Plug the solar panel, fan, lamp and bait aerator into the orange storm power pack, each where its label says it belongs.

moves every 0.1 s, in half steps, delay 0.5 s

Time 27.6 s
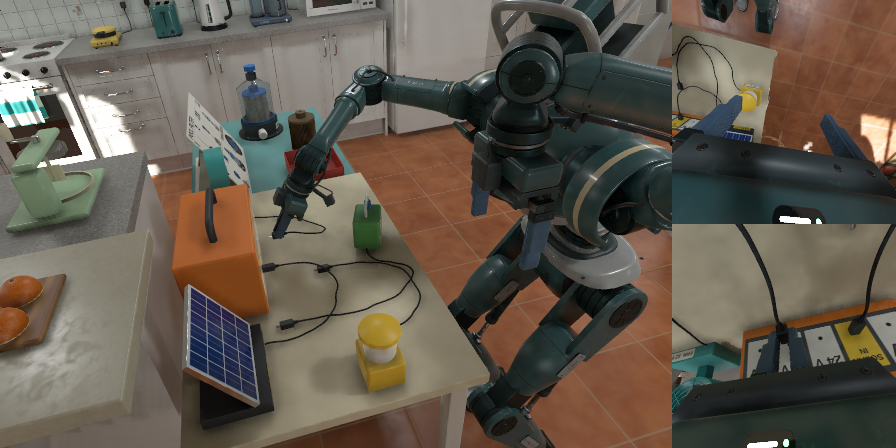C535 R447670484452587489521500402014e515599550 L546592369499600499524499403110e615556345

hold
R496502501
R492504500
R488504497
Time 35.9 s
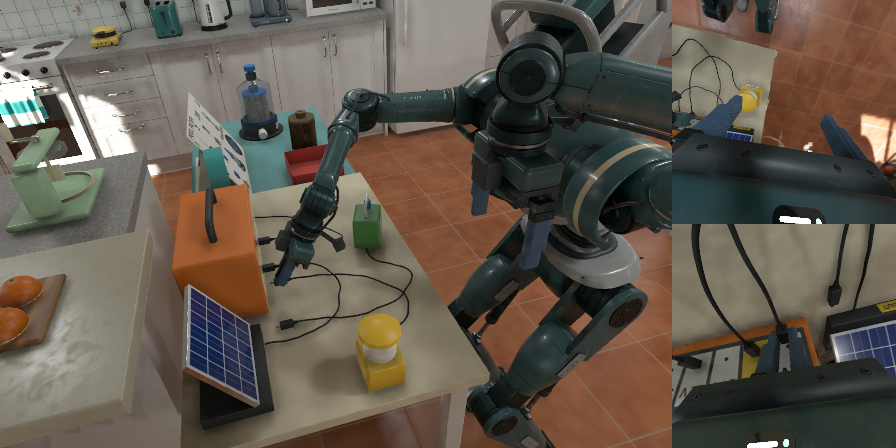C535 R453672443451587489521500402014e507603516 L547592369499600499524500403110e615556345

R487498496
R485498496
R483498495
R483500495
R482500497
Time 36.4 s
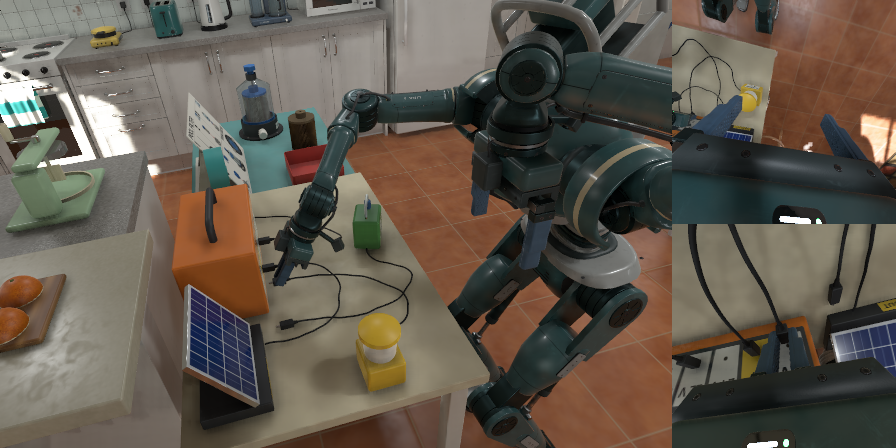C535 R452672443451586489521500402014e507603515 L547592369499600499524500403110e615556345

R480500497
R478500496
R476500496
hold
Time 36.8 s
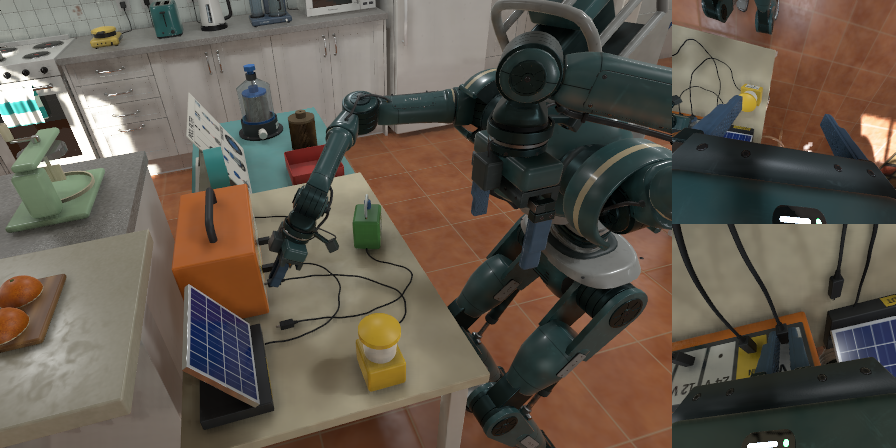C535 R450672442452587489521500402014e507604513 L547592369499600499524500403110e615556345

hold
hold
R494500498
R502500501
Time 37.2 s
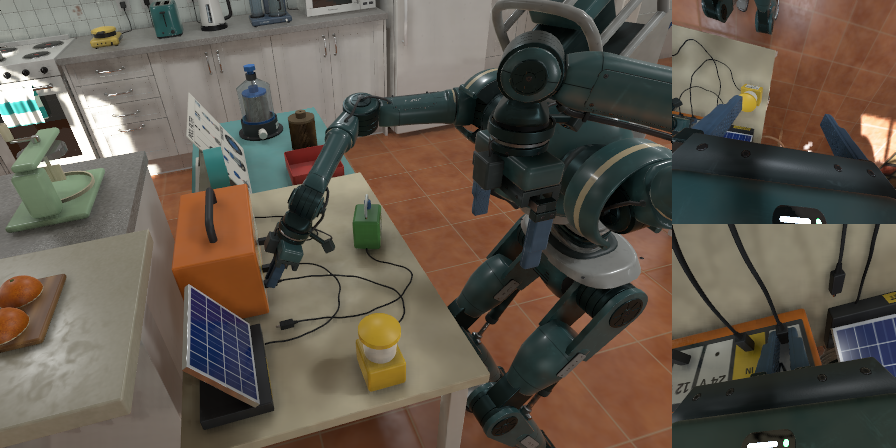C535 R448672442452587490521500402014e507604512 L547592369499600499524500403110e615556345

R504500501
hold
hold
R504498501501500498514
hold
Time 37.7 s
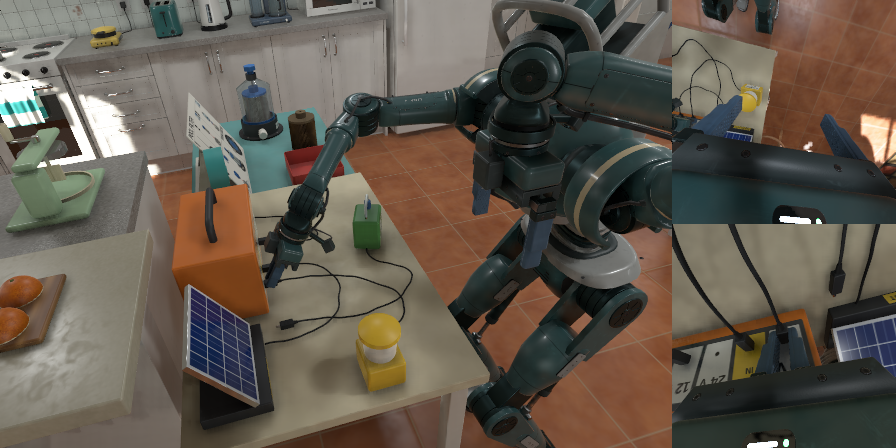C535 R448672442452587489521500402014e507604513 L547592369499600499524500403110e615556345

hold
hold
hold
hold
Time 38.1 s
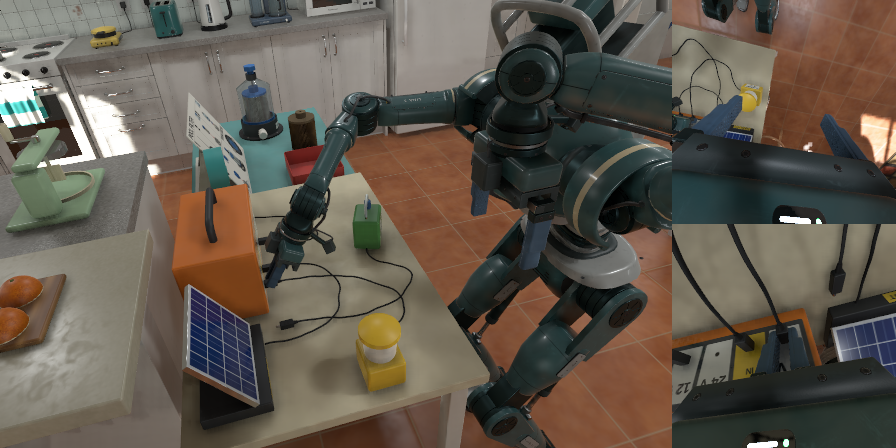C535 R448672442451586489521499402014e507604513 L546592369500600499524500403110e615556345

R506490502
R516476502
R530462496500498500500
R542458483
R545478456502498501500
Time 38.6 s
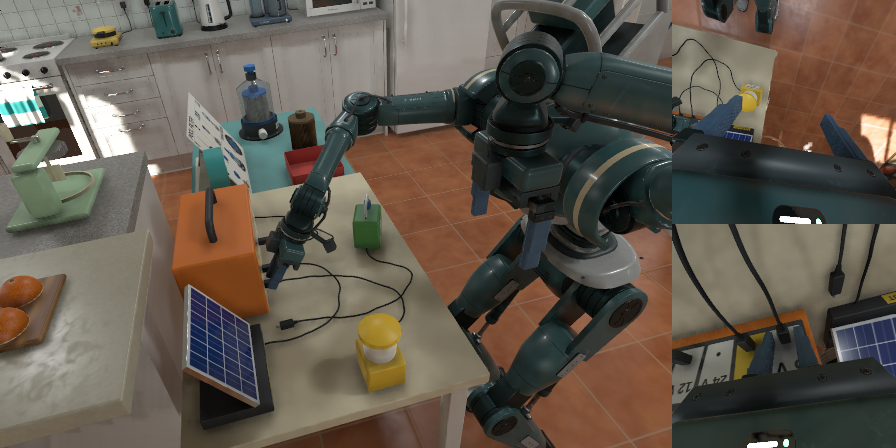C535 R449671442451587489521500402028e507604513 L547592369499600499524500403110e615556345

R541506435502496501500
R533518432
R525516449500498500500
R515510469
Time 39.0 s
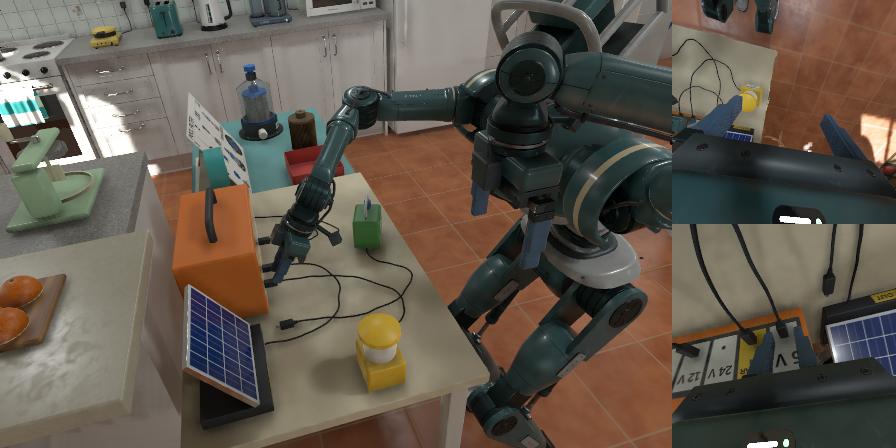C535 R453666442451587489522500402028e507601515 L547592369499600499524500403110e615556345

R507506483
R503502490
hold
hold
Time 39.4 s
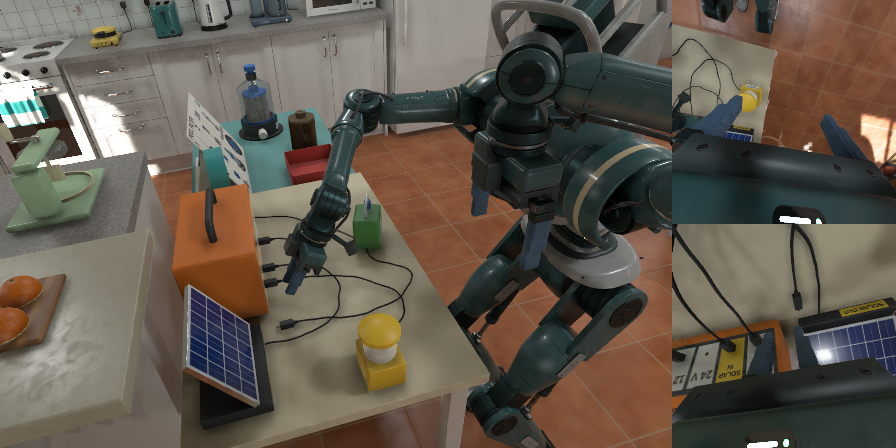C535 R461666429451587489524500403028e507600507 L546592369500600499524500403110e615556345

R500500500
hold
hold
R495512496500498500500
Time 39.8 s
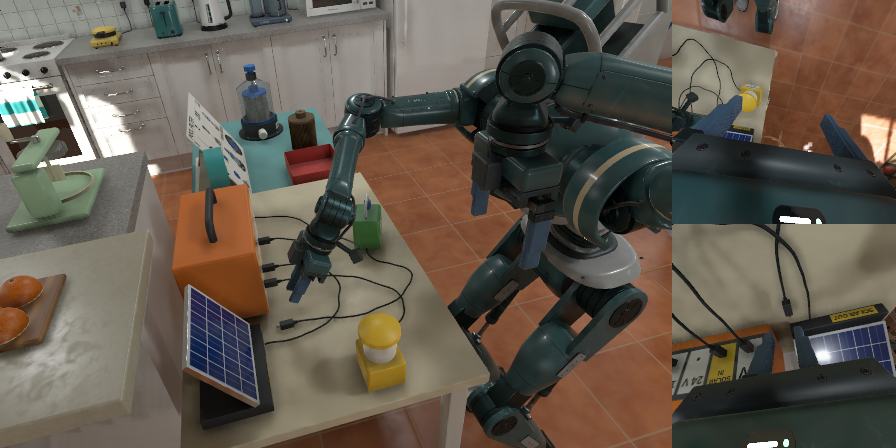C535 R462667426451587488524500403028e508601502 L547592369499600499524500403110e615556345

R486526490
R480546484500498500500
R478560482
R481562486
R488552492
R492536498
R498520501
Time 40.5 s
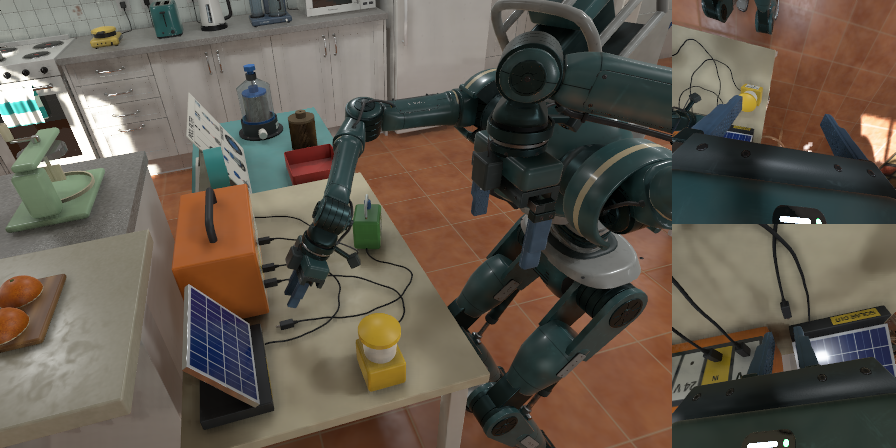C535 R460672424452587488525500403028e508605500 L547592369499600499524500403110e615556345

R498508499
R501504498
hold
hold
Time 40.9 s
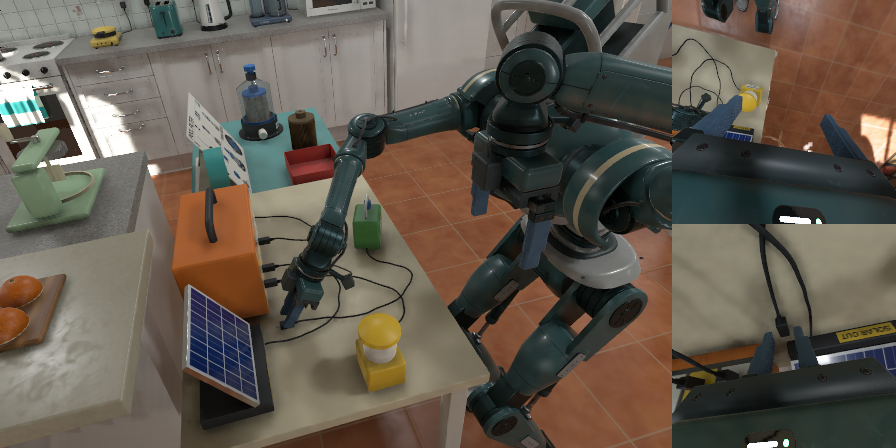C535 R457683422452587488525500403028e510612495 L547592369499600499524500403110e615556345

R500500500500500500472
hold
hold
hold
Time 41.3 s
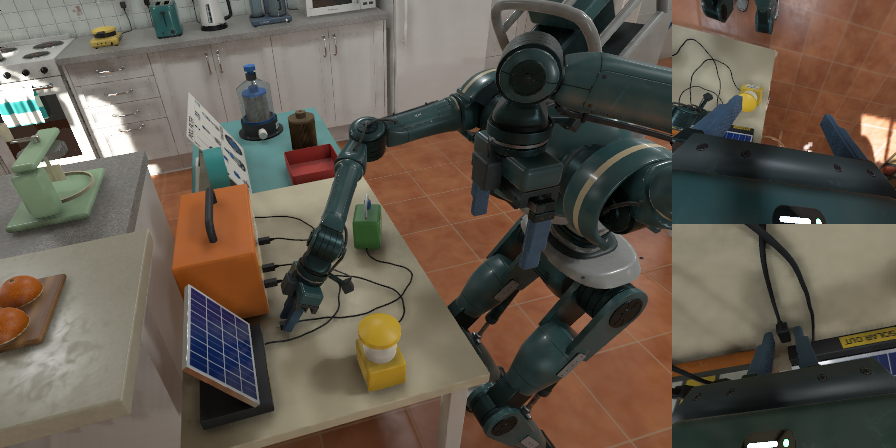C535 R457685422451587488525500403028e510613495 L547592369499600499524500403110e615556345

hold
hold
hold
hold
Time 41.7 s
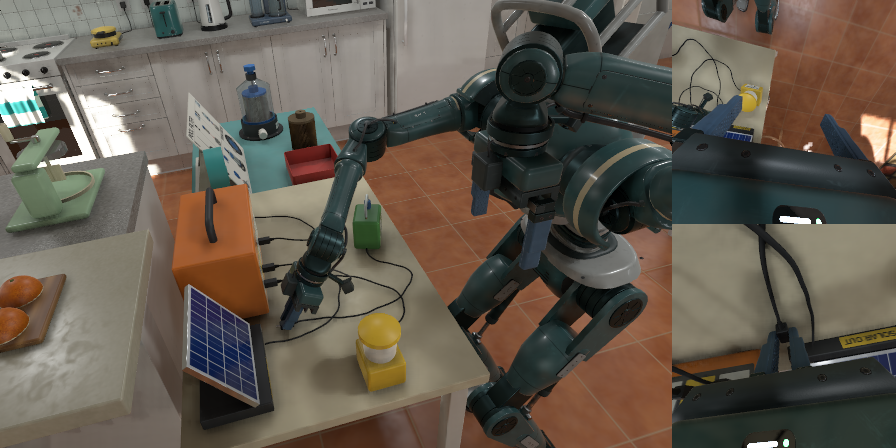C535 R457685422451587488525500403014e510613495 L547592369499600499524500403110e615556345

R510486503
R521468506
R535442508
R544424514
R548414528e494430544
R543418547e496434559
R519444574
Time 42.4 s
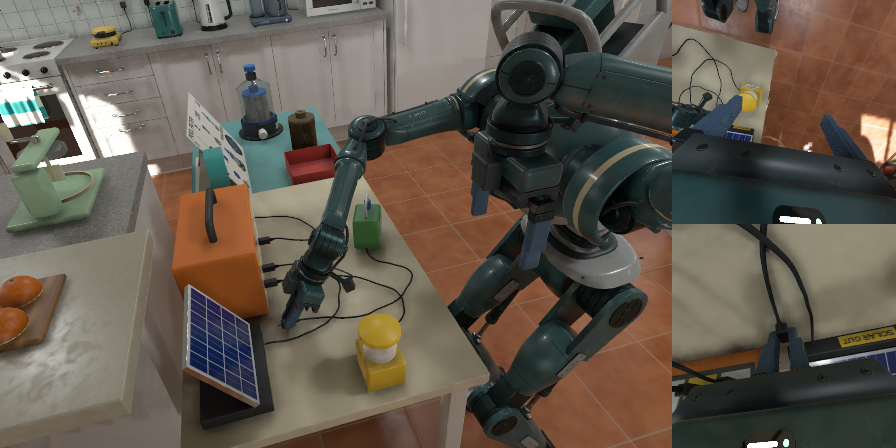C535 R458683422451587488525500403014e509612495 L546592369500600499524500403110e615556345

R496472598501502498500
R479494614
R474500615500502500500
R473502613500502500500
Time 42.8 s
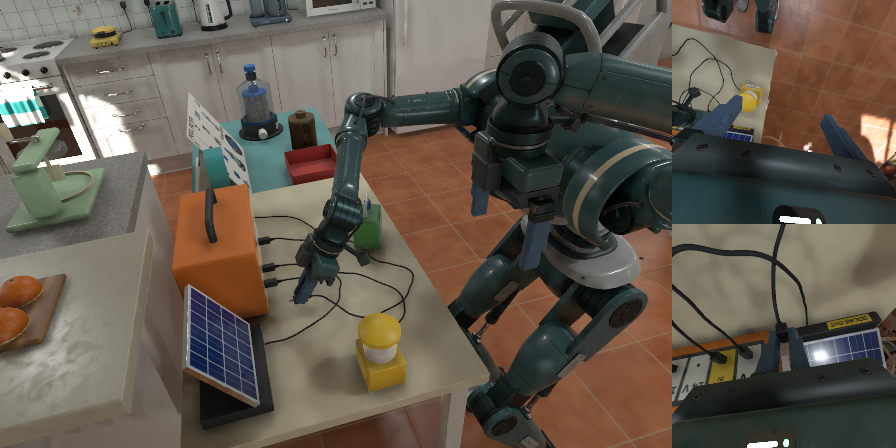C535 R468665428451586487525500403014e508598506 L547592369499600500524500403110e615556345

R474502611
R474504611500502500500
R473504613
R473502613500502500500
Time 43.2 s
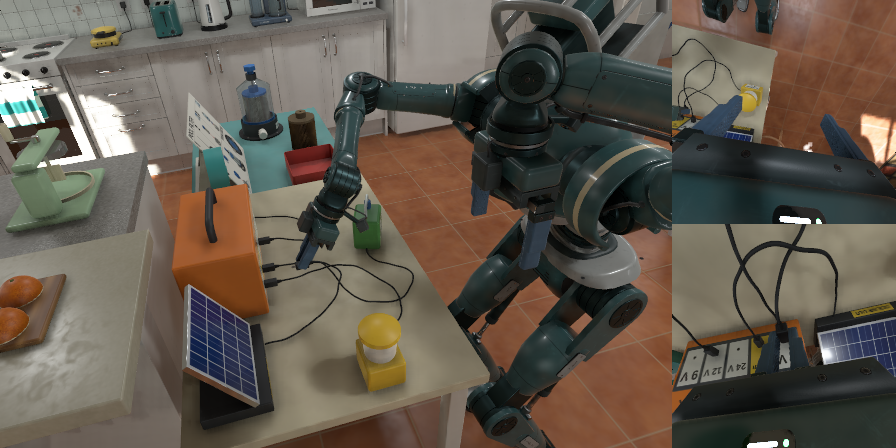C535 R465662450451586488524500403014e509595527 L546592369499600500524500403110e615556345

R471502612e541502576
R466510607502502501500e539502563
R459522595
R445538557
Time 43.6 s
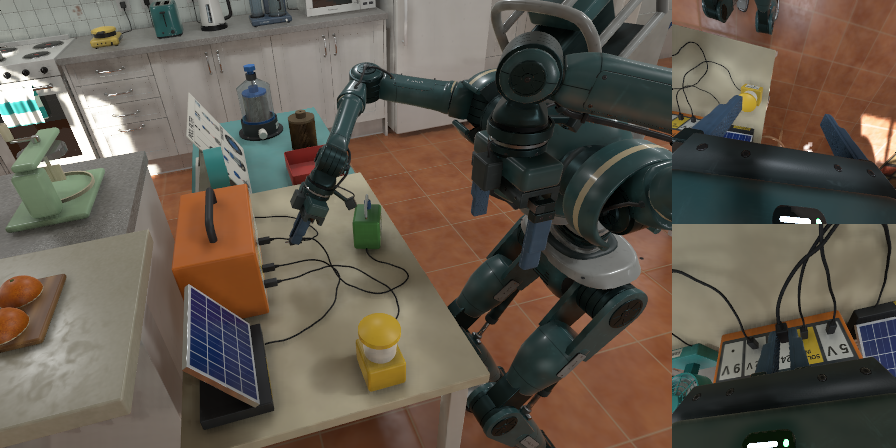C535 R460662473451586488523499403014e514596547 L547592369499600500524500403110e615556345

R438546516
R448532492
R463512490
R479500494
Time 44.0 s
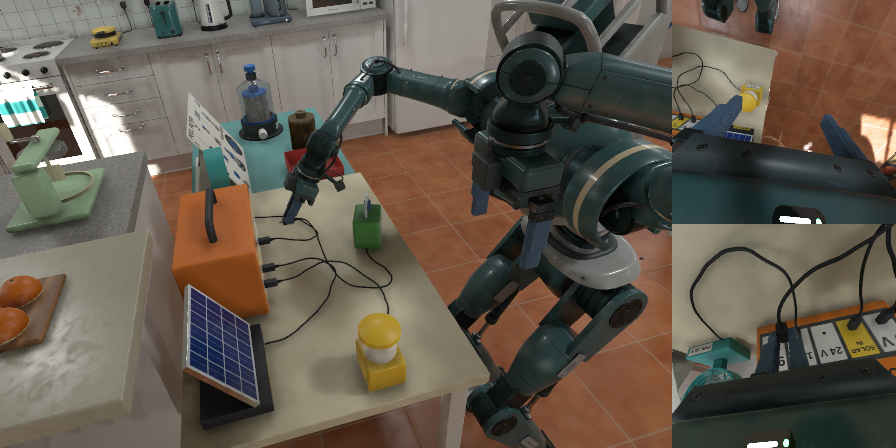C535 R453665496451586489522500403014e522597561 L547592369499600500524500403110e615557345

R490500497
hold
hold
hold
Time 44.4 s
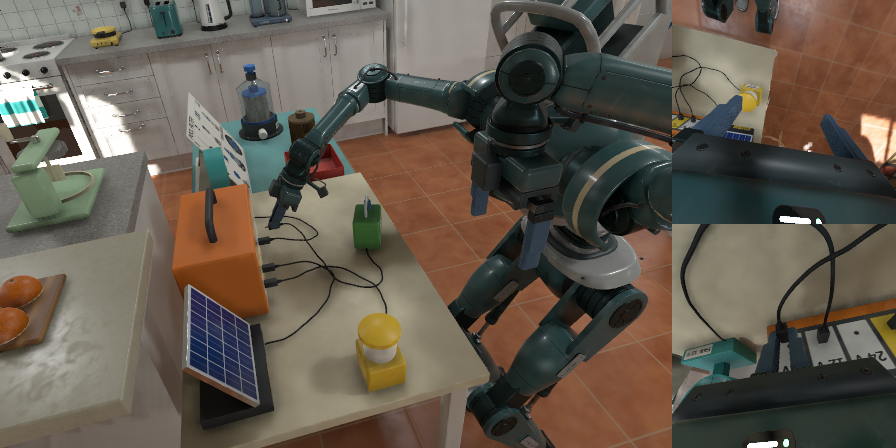C535 R442671497451587489522500402014e518601555 L546592369499600499524500403110e615557345

R495500496
R489502495
R487504496
R485502496
R485500496
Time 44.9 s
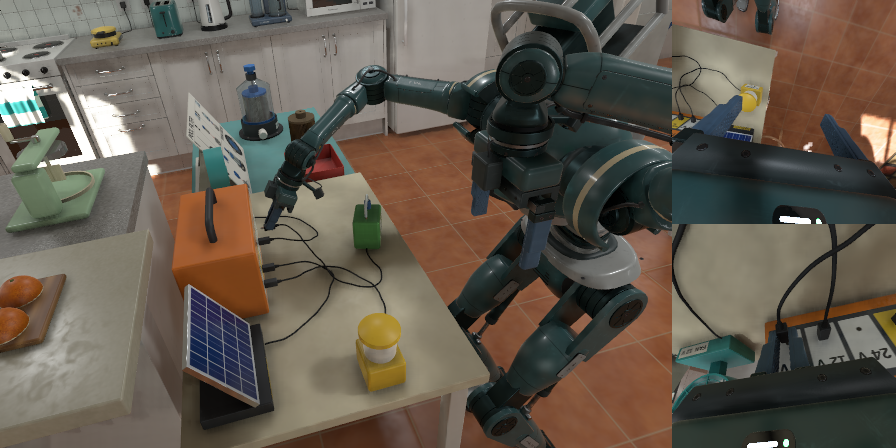C535 R441671497451586489522500403014e518601555 L547592369499600499524500403110e615557345

R483500495
R481500495
R479500494
R476500496
